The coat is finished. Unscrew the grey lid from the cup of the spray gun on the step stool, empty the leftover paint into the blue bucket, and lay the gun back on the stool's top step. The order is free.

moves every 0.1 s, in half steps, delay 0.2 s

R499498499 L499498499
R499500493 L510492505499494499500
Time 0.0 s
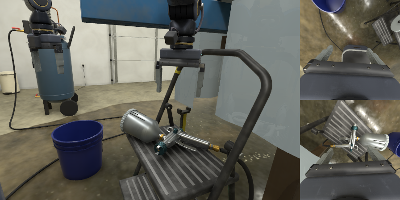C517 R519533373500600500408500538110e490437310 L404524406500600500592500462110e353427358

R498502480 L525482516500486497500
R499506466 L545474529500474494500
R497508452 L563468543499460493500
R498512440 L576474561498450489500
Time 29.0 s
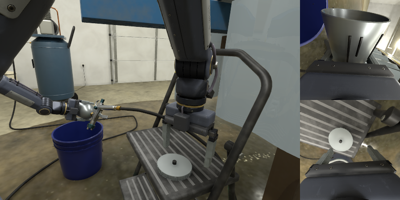C517 R522567344500600500575500434110e495456292 L415588474576533556524406522087e334516395

L546466435499494511500e567408497
L554462428495492512500e597394489
L558466424492490515500e606398475
L563466420488490513500e611408462
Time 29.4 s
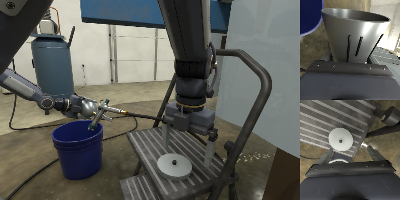C517 R522567344500600500575500434110e495456292 L422582463570539560535408519087e339502394

L566466417487490512500e615414448
L567466419485490513500e613424437
L573468416481490514500e613432423
L574472418478492511500
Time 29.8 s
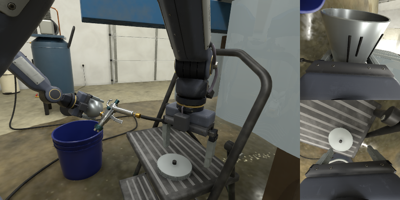C517 R522567344500600500575500434110e495456292 L435576446559552562544415529087e364480386

L574474421475492511500
L575476419472490511500
L580478418472490511500
L582482421470492511500
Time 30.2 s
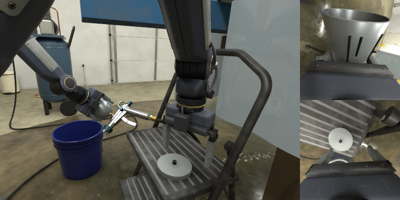C517 R522567344500600500575500434110e495456292 L450571428547567557551427545087e389467365

L587484423467492508500
L588490419464492508500
L584504423463494509500
L585516424460494509500
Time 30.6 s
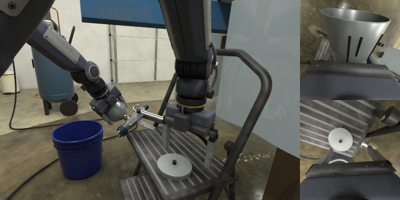C517 R522567344500600500575500434110e495456292 L468568411534584543554445563087e415470334

L570526437466496507500
L552534453473498503500
L533536471482498498500
L519532486488500495500
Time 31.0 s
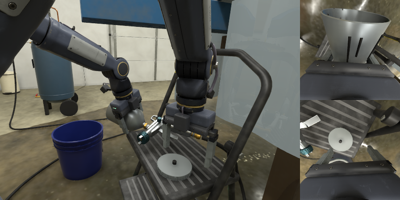C517 R522567344500600500575500434110e495456292 L486572395523595521555470578087e425484329

L509518495
L503510497496500496500
L500504497
hold
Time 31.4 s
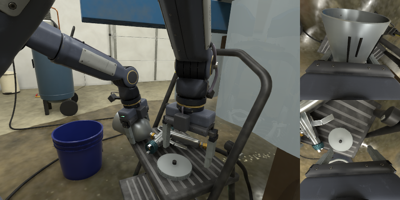C517 R522567344500600500575500434110e495456292 L491579391523597512555477581087e427490333

hold
hold
hold
hold
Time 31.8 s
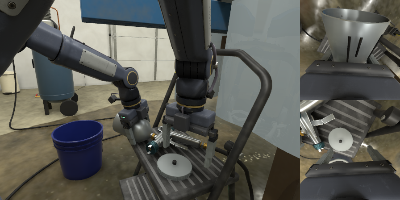C517 R522567344500600500575500434110e495456292 L491580391523597512554477581087e427491334

hold
hold
L499494499497500497500
hold
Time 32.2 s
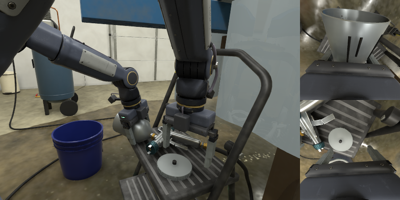C517 R522567344500600500575500434110e495456292 L491580391523597512554477581087e427491334

hold
L500494500
hold
L499494499
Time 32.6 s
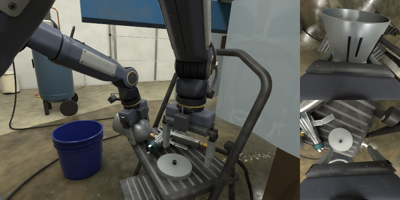C517 R522567344500600500575500434110e495456292 L491580391523597511554478581087e427491334

hold
L499494499
L500494500497500497500
L500498500500500500518
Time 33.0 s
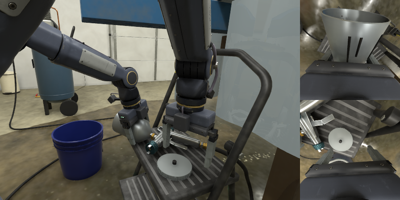C517 R522567344500600500575500434110e495456292 L491580391523597511554478581087e427490334

hold
hold
hold
hold
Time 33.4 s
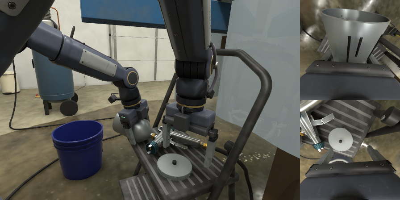C517 R522567344500600500575500434110e495456292 L491580391523597512554478581087e427491334

hold
hold
L493492501501502501500
L486482502
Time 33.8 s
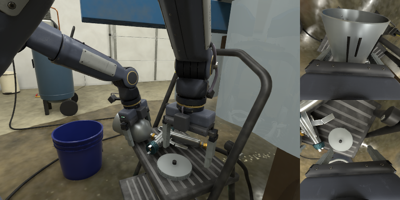C517 R522567344500600500575500434110e495456292 L491580391523597511554478581105e427491334

L473468508
L457458517501500499500
L440456526503500497500
L430456533502500496500
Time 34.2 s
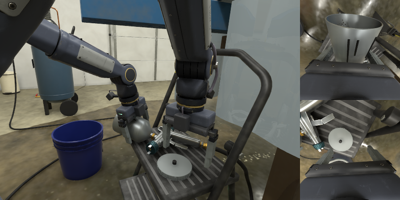C517 R522567344500600500575500434110e495456292 L488576392522597512555478581105e425487333

L424460538502500496500
L424464541502500496500
L427470538503500495500
L431474537503500495500
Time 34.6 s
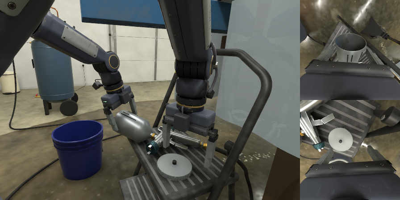C517 R522567344500600500575500434110e495456292 L474567399525596513554475580105e417474336

L444480531503500495500e469474517
L453486526503498495500
L468492515503500495500
L480494510502500496500
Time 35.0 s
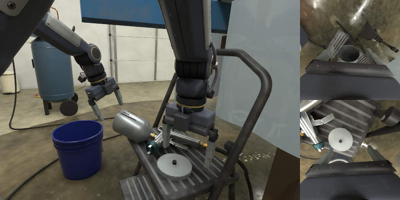C517 R522567344500600500575500434110e495456292 L460562407529594515553471580105e408466340

hold
L496498501501500499500
hold
hold
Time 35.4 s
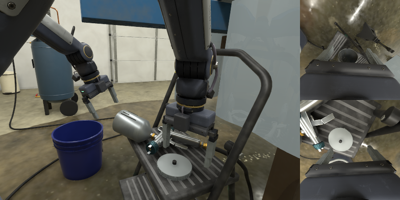C517 R522567344500600500575500434110e495456292 L455561409532593516552468579105e405463342

hold
hold
hold
hold
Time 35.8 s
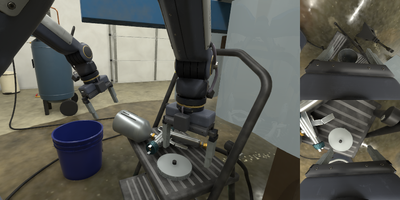C517 R522567344500600500575500434110e495456292 L455561410532593517552468579105e405463342

hold
hold
hold
hold
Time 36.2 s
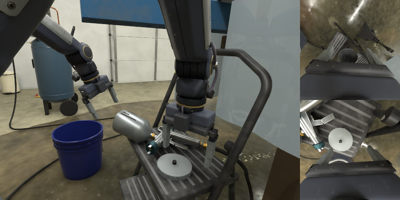C517 R522567344500600500575500434110e495456292 L455561410532593517552468579105e405463342

hold
hold
hold
hold
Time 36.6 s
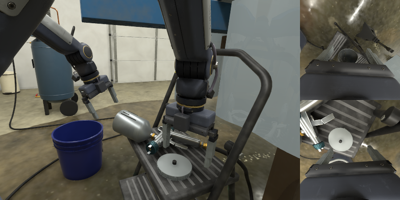C517 R522567344500600500575500434110e495456292 L455561410532593517552468579105e405463342

hold
hold
hold
hold
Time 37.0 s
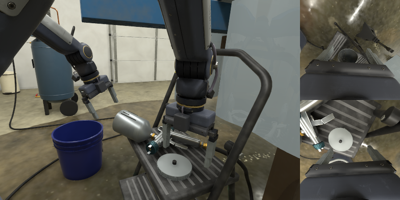C517 R522567344500600500575500434110e495456292 L455561410532593517552468579105e405463342

done
